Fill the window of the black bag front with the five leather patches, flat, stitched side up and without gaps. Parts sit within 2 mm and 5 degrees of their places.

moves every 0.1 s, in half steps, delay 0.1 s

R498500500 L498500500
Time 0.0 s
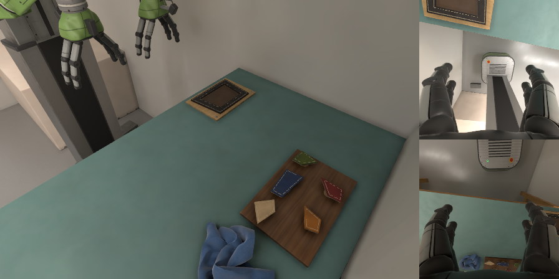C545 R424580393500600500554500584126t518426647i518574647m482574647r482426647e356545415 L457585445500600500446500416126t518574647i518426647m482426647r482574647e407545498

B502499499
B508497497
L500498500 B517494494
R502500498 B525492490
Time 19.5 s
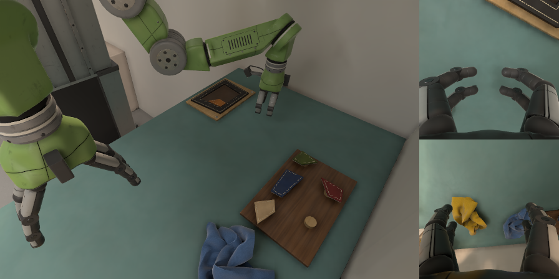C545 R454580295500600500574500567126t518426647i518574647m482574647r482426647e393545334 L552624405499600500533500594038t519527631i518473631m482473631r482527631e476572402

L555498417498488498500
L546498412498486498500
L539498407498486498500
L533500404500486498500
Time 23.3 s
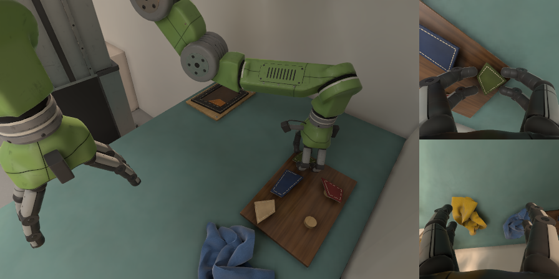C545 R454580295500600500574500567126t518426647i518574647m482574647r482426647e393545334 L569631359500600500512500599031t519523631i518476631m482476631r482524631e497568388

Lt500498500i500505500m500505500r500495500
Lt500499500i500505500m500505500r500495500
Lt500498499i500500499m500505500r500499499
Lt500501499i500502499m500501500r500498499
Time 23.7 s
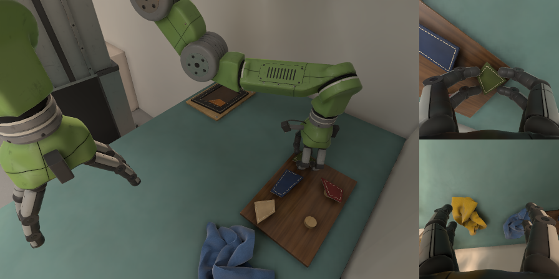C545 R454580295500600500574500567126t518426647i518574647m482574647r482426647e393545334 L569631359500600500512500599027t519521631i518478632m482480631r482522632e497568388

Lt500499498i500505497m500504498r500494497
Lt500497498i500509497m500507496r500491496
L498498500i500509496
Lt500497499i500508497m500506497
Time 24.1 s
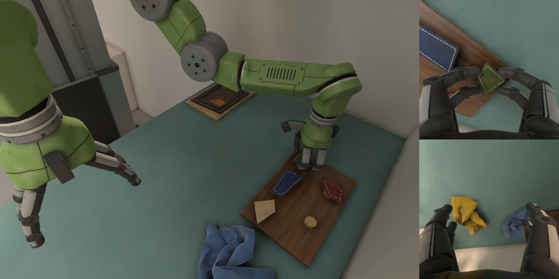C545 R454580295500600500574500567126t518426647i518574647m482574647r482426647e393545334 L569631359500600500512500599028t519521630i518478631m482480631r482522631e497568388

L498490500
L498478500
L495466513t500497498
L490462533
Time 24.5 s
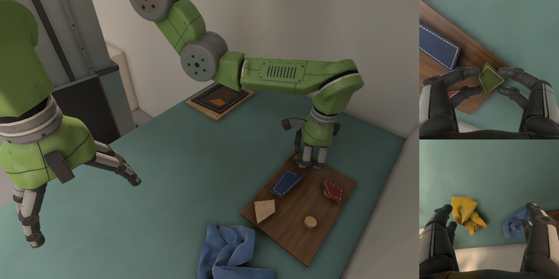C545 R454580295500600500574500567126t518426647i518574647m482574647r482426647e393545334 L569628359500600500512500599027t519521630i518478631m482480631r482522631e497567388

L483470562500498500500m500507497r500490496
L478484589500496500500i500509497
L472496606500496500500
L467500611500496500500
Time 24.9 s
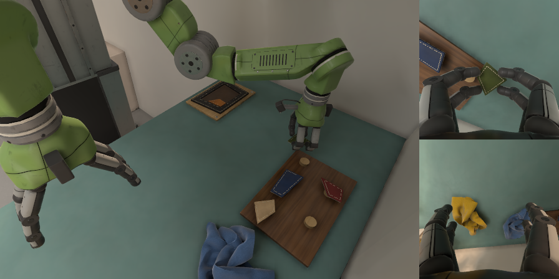C545 R454580295500600500574500567126t518426647i518574647m482574647r482426647e393545334 L565624376501600499510500599027t519521630i518478631m482480631r482522631e490570395

L462500609500496500500
L458500606
L450500603500496500500
L443500597
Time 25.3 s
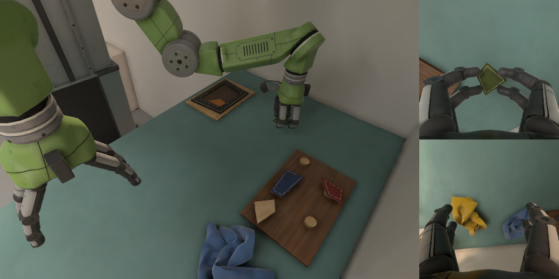C545 R454580295500600500574500567126t518426647i518574647m482574647r482426647e393545334 L556624397501600498508502600027t519521630i518478631m482480631r482522631e479572401

L435500594502496500500
L426500589502496500500
L417500582502496500500
L412500573500496500500
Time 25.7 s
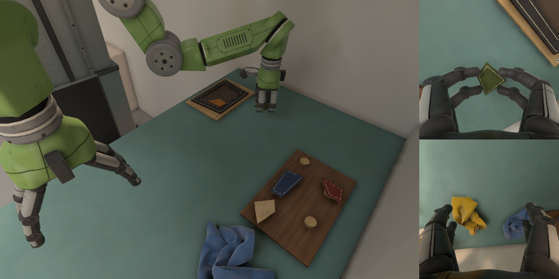C545 R454580295500600500574500567126t518426647i518574647m482574647r482426647e393545333 L542624415502600498505502600027t519521630i518478631m482480631r482522632e466573402

L405500565
L402500560502496500500
L398504554502496500500
L395510549
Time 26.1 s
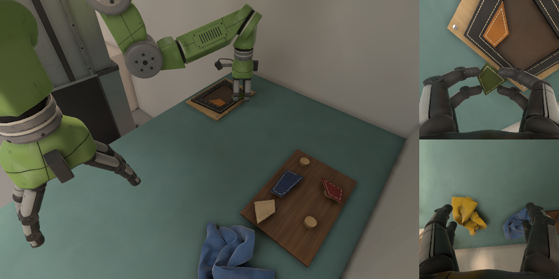C545 R454580295500600500574500567126t518426647i518574647m482574647r482426647e393545333 L522624428503600498503502600027t519521630i518478631m482481631r482522632e452571396

L400520542500496502500
L412530537
L429532526
L450526520
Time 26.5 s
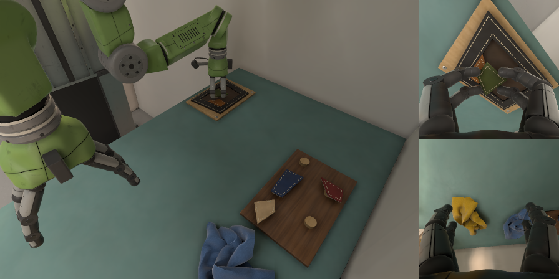C545 R454580295500600500574500567126t518426647i518574647m482574647r482426647e393545334 L504629435503600497501503600027t519521630i518478631m482481631r482522632e446569385

L471514513502498500500
L485508506
hold
hold
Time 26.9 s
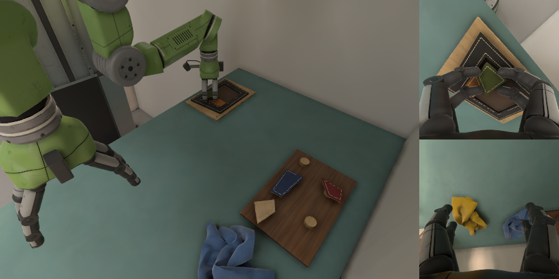C545 R454580295500600500574500567126t518426647i518574647m482574647r482426647e393545334 L500631437504600498500502600027t519521630i518478631m482481631r482522632e446569382

L500498500500500502500
hold
L500500502
hold
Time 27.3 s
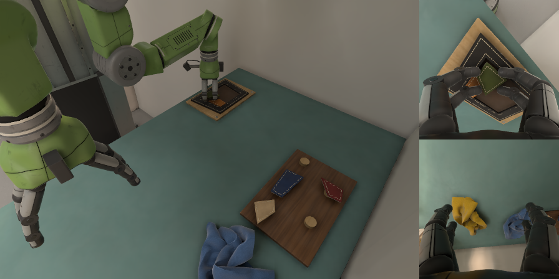C545 R454580295500600500574500567126t518426647i518574647m482574647r482426647e393545334 L501631437503600498500502600027t519521630i518478631m482481631r482522632e446569383

L500502500
L500504500502502500500
L500506500
L500506500
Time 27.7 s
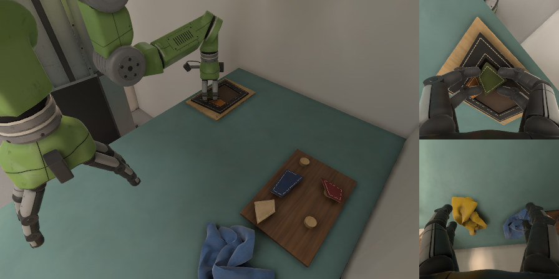C545 R454580295500600500574500567126t518426647i518574647m482574647r482426647e393545334 L501632437503600499501501600027t519521630i518478631m482481631r482522632e445569383

L500506500
L498506500
L498504500
L496502498
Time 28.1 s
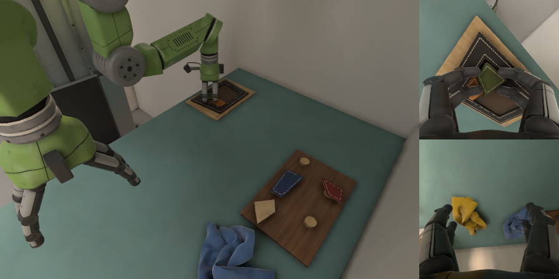C545 R454580295500600500574500567126t518426647i518574647m482574647r482426647e393545334 L501633437503600499501501600027t519521630i518478631m482481631r482522632e445569383

L494500497
L490500497
hold
hold
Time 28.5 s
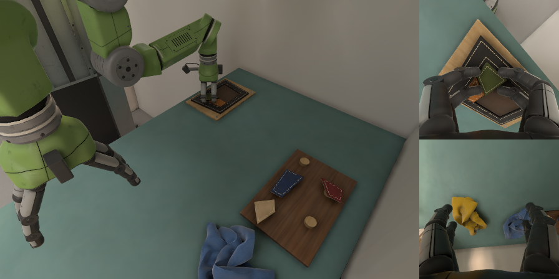C545 R454580295500600500574500567126t518426647i518574647m482574647r482426647e393545334 L500633436503600499501501600027t519521630i518478631m482480631r482522632e445569382

L498502500500500500500i500509496m500506498r500489495
hold
L498500500
hold
hold
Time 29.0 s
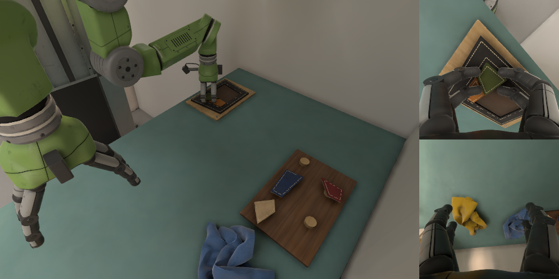C545 R454580295500600500574500567126t518426647i518574647m482574647r482426647e393545334 L500633436503600499501501600027t519521630i518478631m482480631r482522632e445569382

Lt500499500i500505498m500503499r500494498
Lt500500501i500501500m500501500r500499500
L498498500t500501500i500499500m500499500r500501500
Lt500502500i500498500m500498500r500502500
Lt500503500i500497500m500497500r500503500
Lt500502500
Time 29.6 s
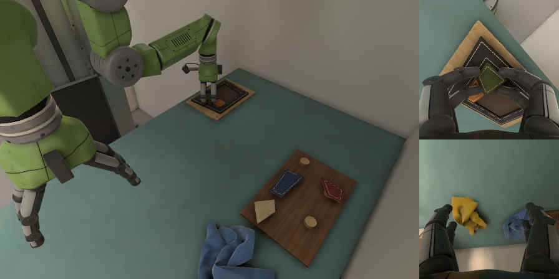C545 R454580295500600500574500567126t518426647i518574647m482574647r482426647e393545334 L499633436503600499501501600031t519523630i518477631m482479631r482524632e445569381

Lm500497500r500501500
Lr500500499
Lr500499499
Li500500499
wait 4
L500502500
hold
hold
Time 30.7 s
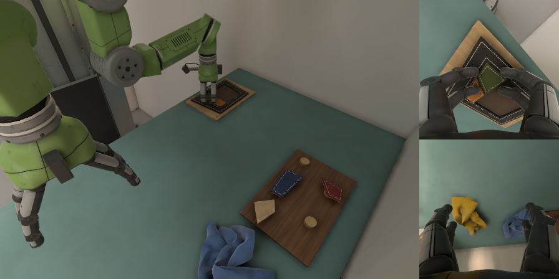C545 R454580295500600500574500567126t518426647i518574647m482574647r482426647e393545334 L500633436503600499501501600033t519524630i518475630m482476630r482525631e445569382

hold
L500486502t500504500i500496500m500494500r500504499
L504472502
L522458497500498500500r500503500
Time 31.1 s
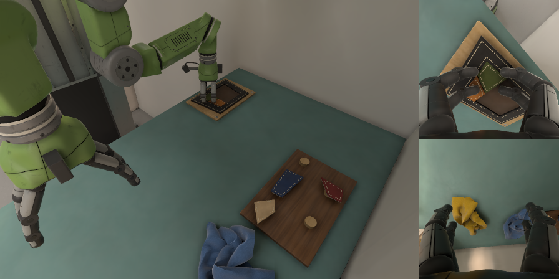C545 R454580295500600500574500567126t518426647i518574647m482574647r482426647e393545334 L500630436503600499501501600038t519527630i518473630m482473631r482527630e445568382

L546454495500496500500m500499500
L575466489500492500500
L597486483500488500500
L608498473498488500500
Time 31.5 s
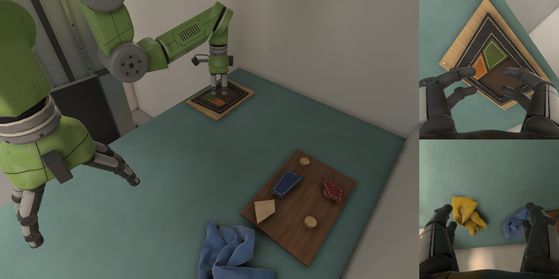C545 R454580295500600500574500567126t518426647i518574647m482574647r482426647e393545334 L513624434503600500496501600041t519528630i518472630m482471631r482528631e449570391

L609500467498488500500
L604500460498488500500
L601498454500488498500
L594498443500488498500
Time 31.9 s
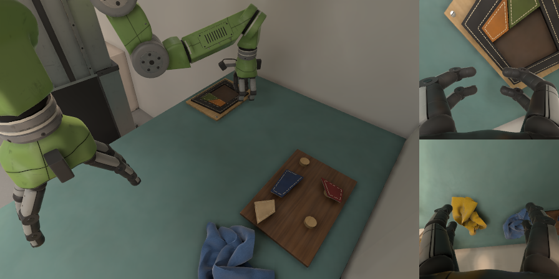C545 R454580295500600500574500567126t518426647i518574647m482574647r482426647e393545334 L535624426502600500487501599041t519528630i518471630m482472631r482528631e462573401

L587498433498488498500
L576500423498488500500
L562500412498488500500
L545498400498488498500
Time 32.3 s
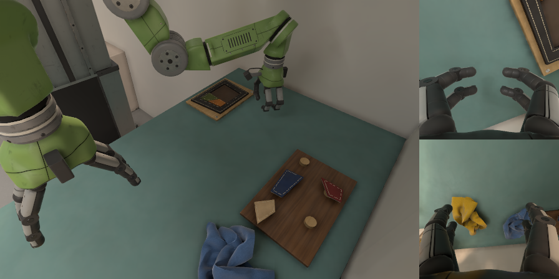C545 R454580295500600500574500567126t518426647i518574647m482574647r482426647e393545334 L552624410501600500479500598041t519528630i518471630m482472631r482528631e475573403

L528498394498488498500
L507500390498488498500
L495498390498488500500
L483498389498488500500
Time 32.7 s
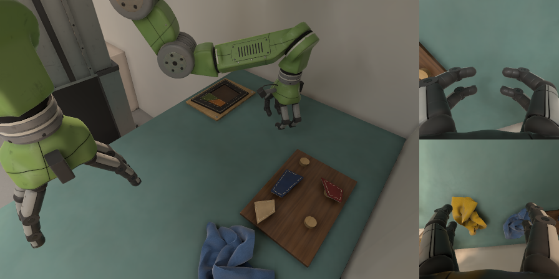C545 R454580295500600500574500567126t518426647i518574647m482574647r482426647e393545334 L555624388501600500470500595041t519528630i518471630m482472631r482528631e479573399

L475498392498486500500
L465500393498486500500
L463500394498488500500
L462500396498488500500
